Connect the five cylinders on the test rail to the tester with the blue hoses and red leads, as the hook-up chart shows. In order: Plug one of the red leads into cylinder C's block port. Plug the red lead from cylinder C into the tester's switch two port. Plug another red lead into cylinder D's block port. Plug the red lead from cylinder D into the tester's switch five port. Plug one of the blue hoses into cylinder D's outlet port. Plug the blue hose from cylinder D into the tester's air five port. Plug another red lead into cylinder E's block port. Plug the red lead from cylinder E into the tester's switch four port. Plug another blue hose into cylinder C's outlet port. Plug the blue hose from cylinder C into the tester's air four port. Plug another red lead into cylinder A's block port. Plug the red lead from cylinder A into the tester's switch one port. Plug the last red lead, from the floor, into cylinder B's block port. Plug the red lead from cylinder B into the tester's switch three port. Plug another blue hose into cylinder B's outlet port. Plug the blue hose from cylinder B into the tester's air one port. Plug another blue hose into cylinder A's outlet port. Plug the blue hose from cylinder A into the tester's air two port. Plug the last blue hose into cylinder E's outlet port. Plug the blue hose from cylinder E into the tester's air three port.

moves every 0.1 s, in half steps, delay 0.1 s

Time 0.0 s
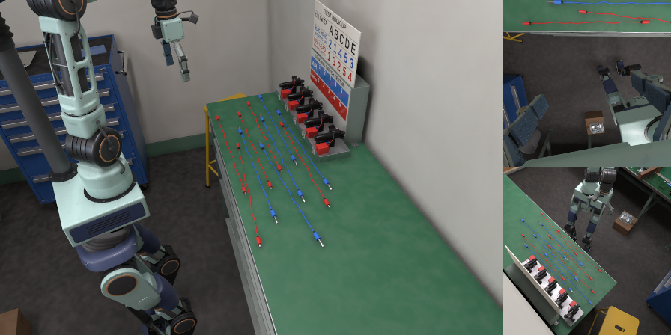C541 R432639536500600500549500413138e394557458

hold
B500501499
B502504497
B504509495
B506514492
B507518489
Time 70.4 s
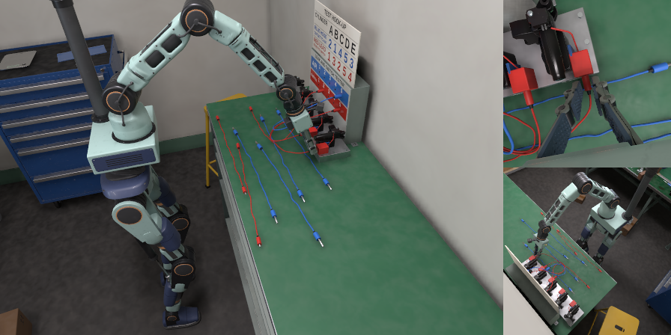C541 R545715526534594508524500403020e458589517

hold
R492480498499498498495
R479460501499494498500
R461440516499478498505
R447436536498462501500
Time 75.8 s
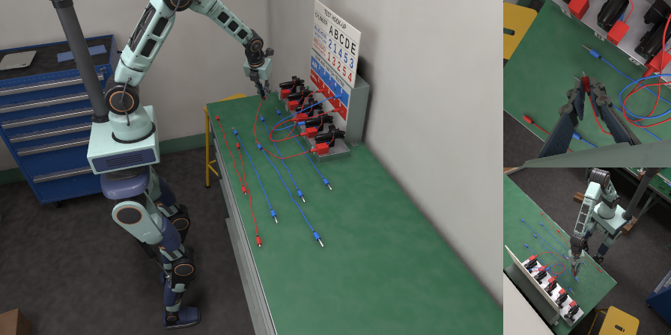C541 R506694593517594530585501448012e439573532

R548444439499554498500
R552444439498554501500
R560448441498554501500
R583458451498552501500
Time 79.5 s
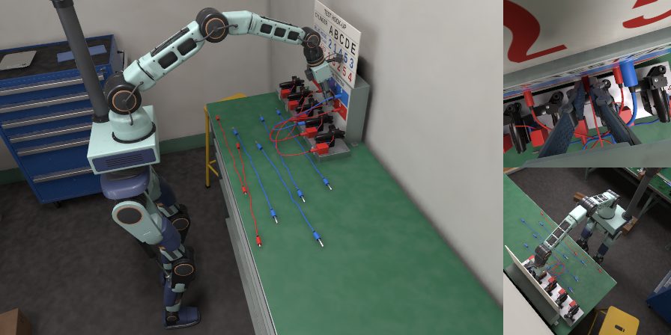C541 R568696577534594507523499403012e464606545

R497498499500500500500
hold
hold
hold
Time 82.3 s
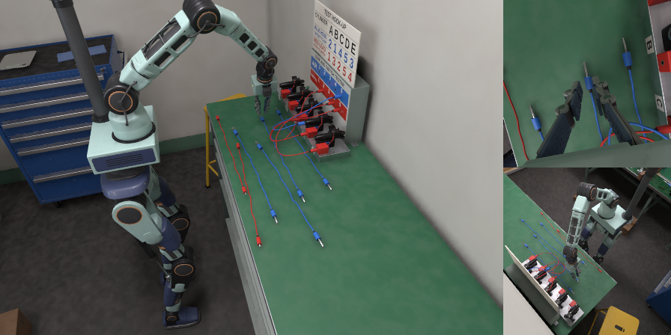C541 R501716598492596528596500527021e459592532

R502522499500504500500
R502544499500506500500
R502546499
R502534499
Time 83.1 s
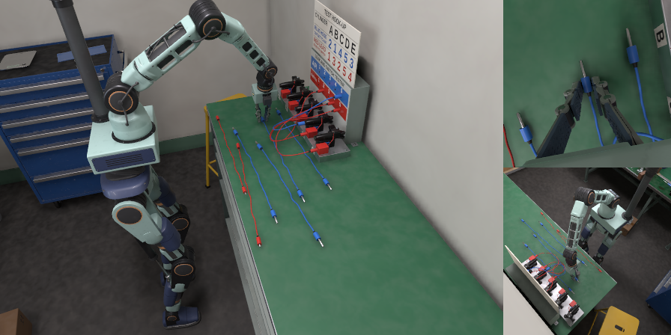C541 R501726597493596528597500525020e462597534

hold
hold
hold
hold
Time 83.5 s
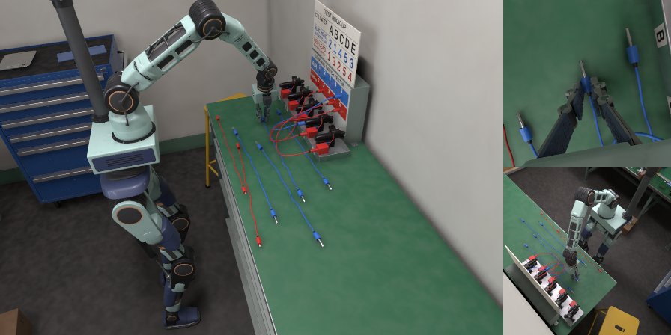C541 R501726597493596528597500525014e462597534

hold
hold
hold
R500478500500502500500
R502454499500506500500
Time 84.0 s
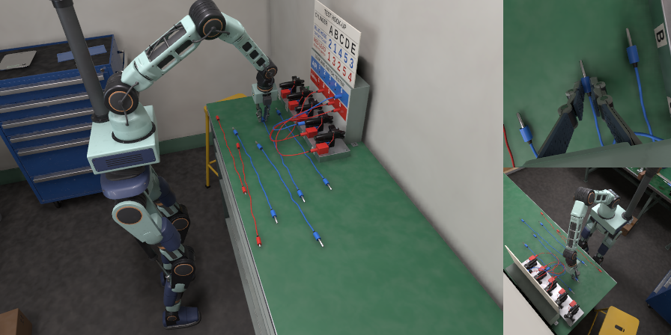C541 R501724597493596528597500524013e462596533

R506440494500522500500
R511442491500540500500
R513448490501552502500
R514458489501556502500
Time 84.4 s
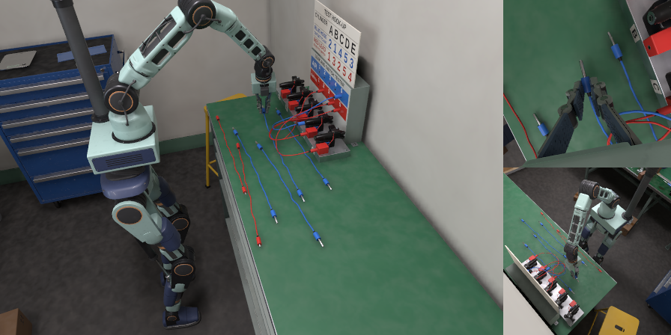C541 R503712596501596530600500497013e454586532

R514462489500558500500
R516462488497558499500
R513462487498556501500
R514462489500556500500
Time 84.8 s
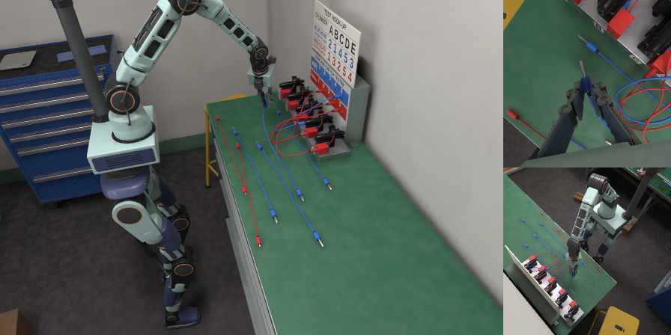C541 R506703593513595527589500455013e444578537

R515462486500556500500
R516460488500558500500
R516460488500558500500
R516466488497558499500
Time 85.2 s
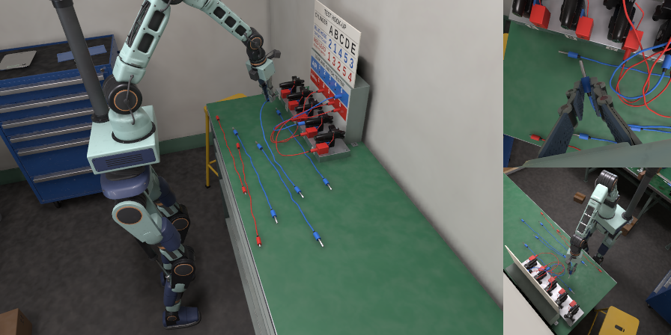C541 R510694590523595520562501422013e434573543

R521484488497558499500
R528512488499552498500
R534556491500536500500
R536586495500522500500
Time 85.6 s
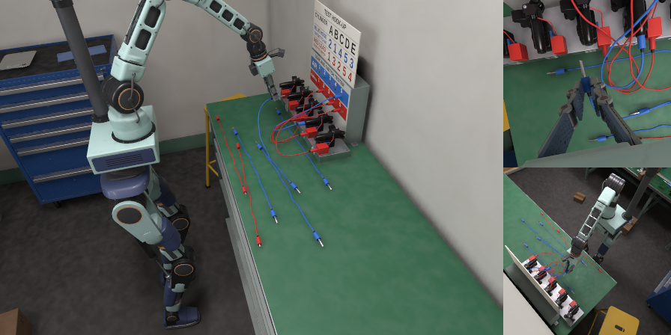C541 R515697588528595509529501404013e433577553

R530580496500512500500
R520552498
R509524499501502497500
hold
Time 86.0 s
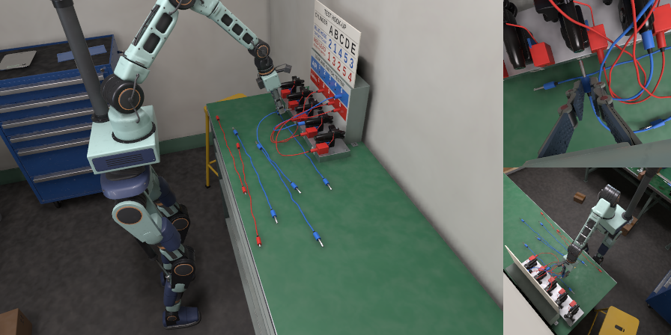C541 R520710588529595507523500403013e440584557

R498500501500500500500
hold
hold
R507498500
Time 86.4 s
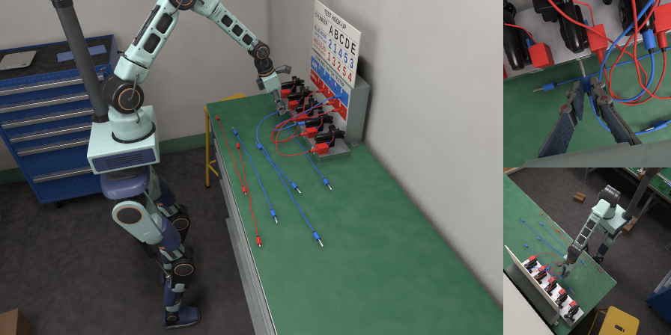C541 R520710588529595507523500403013e440584557

R514496501
R514498501
R513500502
R511500503
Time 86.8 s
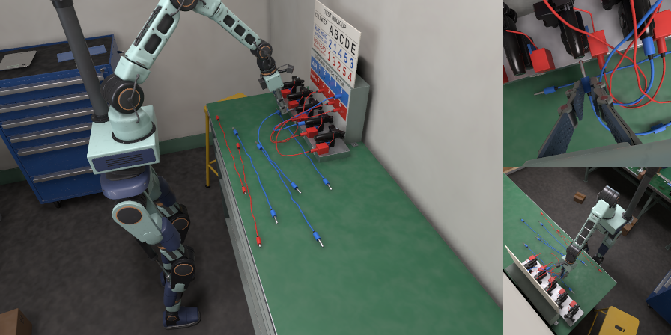C541 R523709588529595507523500403013e441585557

R511500503
hold
R503500501
hold
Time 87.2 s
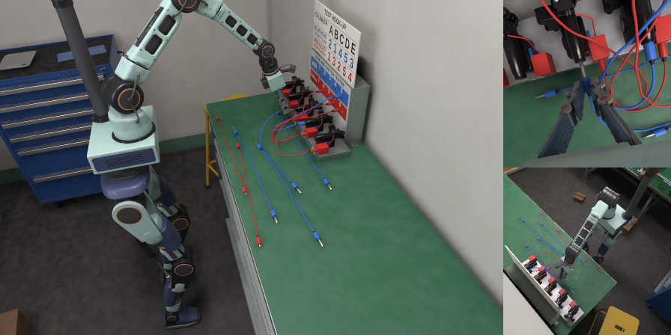C541 R525709588529595507523500403013e442586557

hold
hold
R508498502
R516498504
R522500506
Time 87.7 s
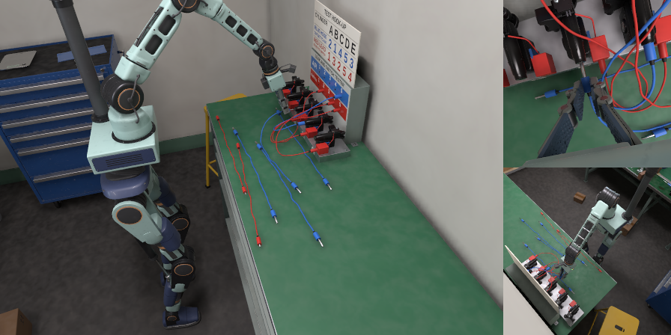C541 R525709588529595507523500403013e442587557

R522500506
R525498506
R525498506
R529496506
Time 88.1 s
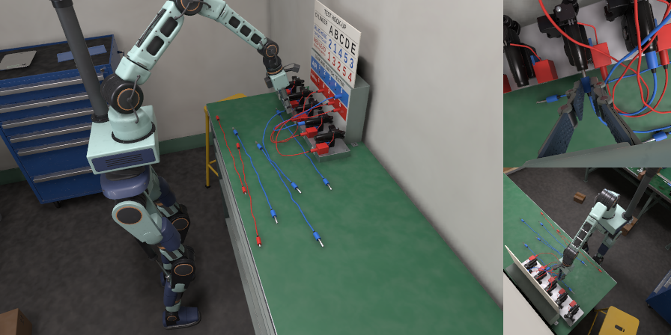C541 R528709589527596507524500403013e445590558

R535498507
R529496506
R521496504
hold
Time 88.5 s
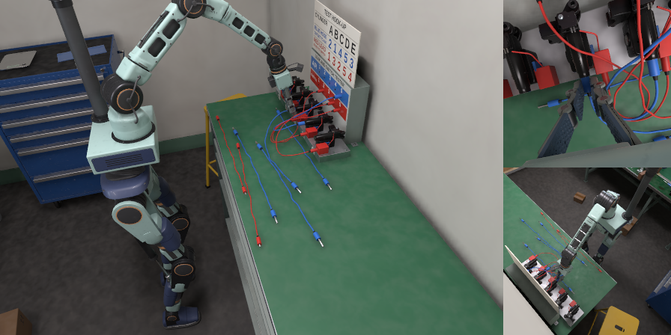C541 R531709590527596507524500403013e447591558

hold
R505498501
R497500499
R495500499
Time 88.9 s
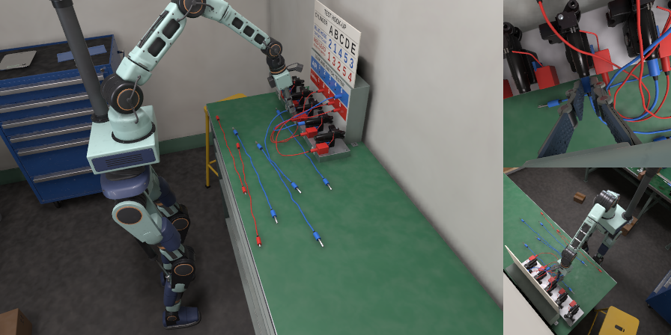C541 R531709590528596507524500403013e446591558

R495500499
hold
hold
R500500500500500500500
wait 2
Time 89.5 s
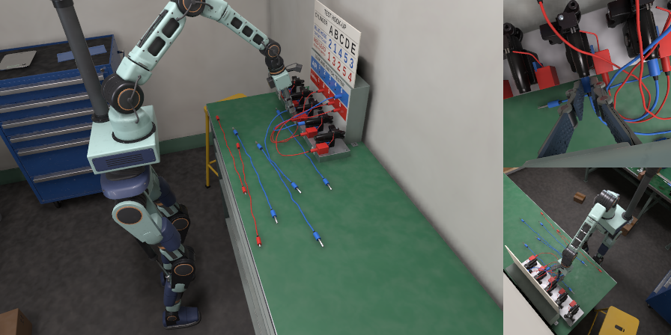C541 R531709590530595508524500403013e445590558

hold
R497500499500500500510
R497500499500500500507
hold
hold
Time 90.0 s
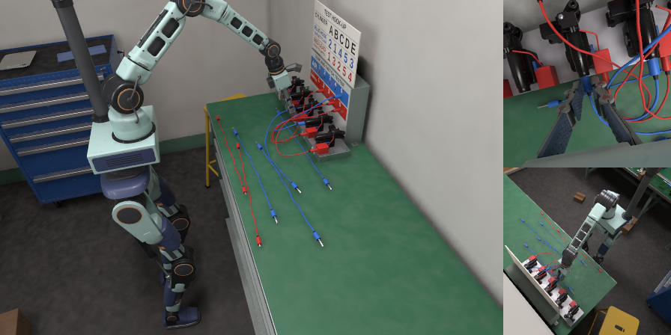C541 R530709590530595508524500403021e445590558

hold
hold
R489480497498500501496
R478456494
R471424494501502497505
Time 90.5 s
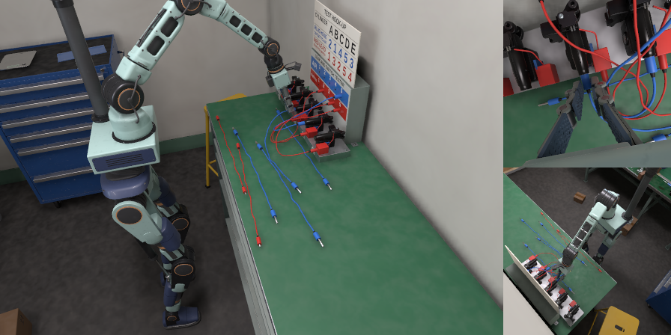C541 R528705589529595507524500403017e442586557

R466402490
R466394474500506496500
R470406453500514496500
R483458421501530497500
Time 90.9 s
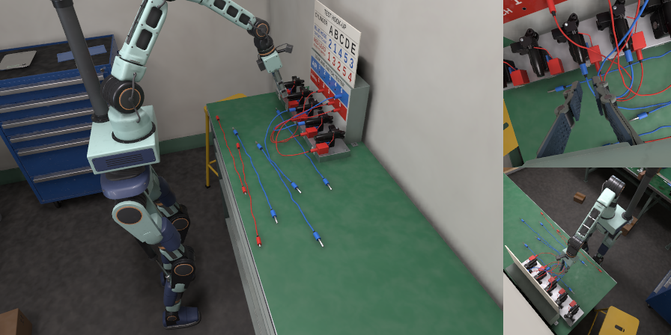C541 R522686585533594507520500402021e432576552

R500508391500544500500
R508536381498548501500
R508540377498548501500
R507538379498548501500
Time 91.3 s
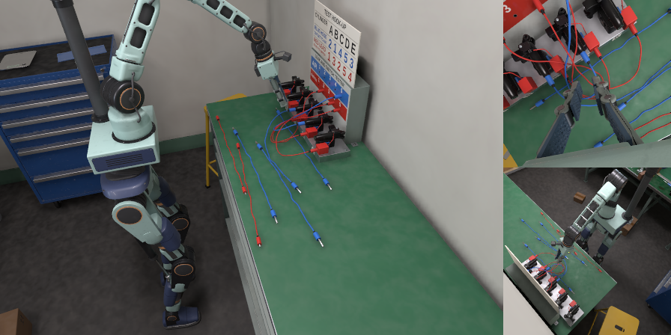C541 R521687562534594496489500401021e427571548

R508538377497548499500
R507540379497548499500
R507538382500548500500
R508538381500546500500
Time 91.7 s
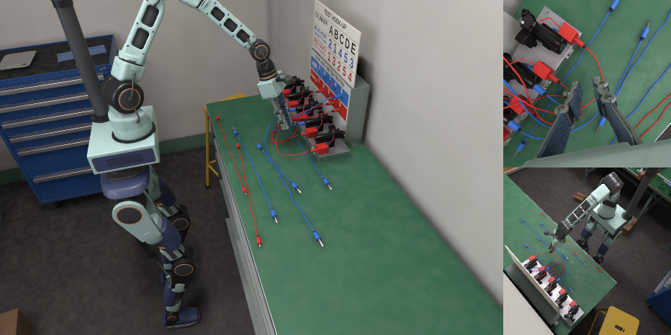C541 R522697532529594483449500414021e434575548

R508538381499546498500
R507538382497548499500
R507540382498546501500
R508540388500544500500
